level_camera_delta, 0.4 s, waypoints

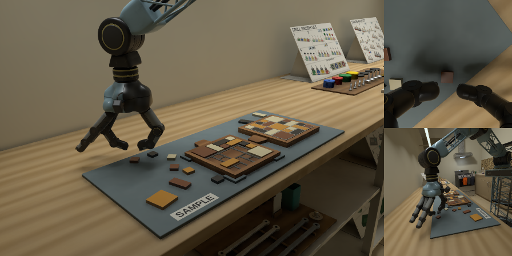R -161 331 759, -1 100 0, -99 -1 11, 23, tips 0 -24 158, 30 125 157, 0 22 160, -30 125 157. Camera 376, -1 35 94, 100 3 0

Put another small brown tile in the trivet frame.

R501529499500500500501t500500500i500499500m500500500r500499501
